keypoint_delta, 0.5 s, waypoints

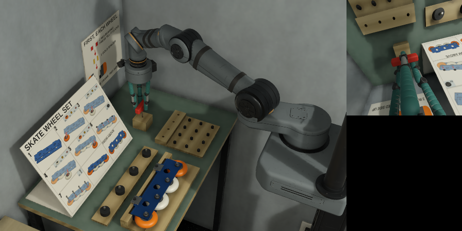R -115 1198 1433, 1 100 -1, 9 -1 -100, 31. Base. Camera 1304, 1 66 75, 100 -1 0

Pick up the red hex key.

R500484500503500469497500531
